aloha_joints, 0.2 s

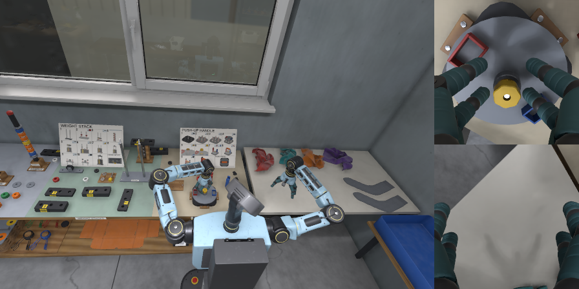R joints -21 99 43 113 -73 106 161, 378 -382 207, -1 0 -100, 65 76 -1, 112, tips 19 -66 131, 19 66 131, -19 66 131, -19 -66 131. L joints 103 28 -106 95 -84 80 16, 491 91 66, 6 5 -100, 65 -76 0, 38, tips 19 27 131, 19 -27 131, -19 -27 131, -19 26 131. Torso joints 538. Base. Camera -457 186 1236, 76 -12 -64, -7 -99 10
[1.800, 0.484, -1.850, 1.654, -1.462, 1.403, 0.279, 0.34, 0.019, 0.027, 0.131, 0.019, -0.027, 0.131, -0.019, -0.027, 0.131, -0.019, 0.026, 0.131, -0.373, 1.733, 0.750, 1.971, -1.278, 1.852, 2.802, 1.00, 0.019, -0.066, 0.131, 0.019, 0.066, 0.131, -0.019, 0.066, 0.131, -0.019, -0.066, 0.131, 0.538, 0.000, 0.000, 0.000]

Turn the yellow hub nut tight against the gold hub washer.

[1.833, 0.471, -1.889, 1.651, -1.402, 1.423, 0.949, 0.34, 0.019, 0.027, 0.131, 0.019, -0.027, 0.131, -0.019, -0.026, 0.130, -0.019, 0.026, 0.131, -0.373, 1.732, 0.750, 1.972, -1.279, 1.851, 2.802, 1.00, 0.019, -0.066, 0.131, 0.019, 0.066, 0.131, -0.019, 0.066, 0.131, -0.019, -0.066, 0.131, 0.538, 0.000, 0.000, 0.000]
